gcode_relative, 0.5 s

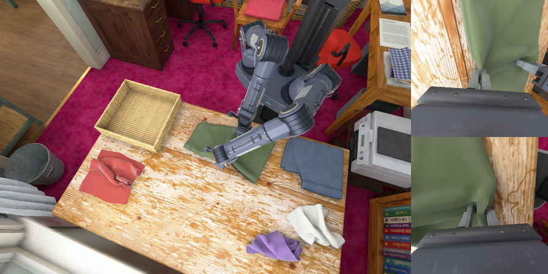R 369 58 775, 9 3 -100, -95 -30 -10, 28. L 543 113 828, -25 -8 -96, -92 -28 26, 5. Base. Camera 814 311 1837, -25 -33 -91, -74 67 -4

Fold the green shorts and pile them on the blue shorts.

T1 G91 G1 X4.7 Y1.4 Z-0.6 A0.5 B-2.7 C0.0 S14.7
T2 G91 G1 X0.0 Y0.0 Z0.0 A0.0 B0.0 C0.0 S4.3
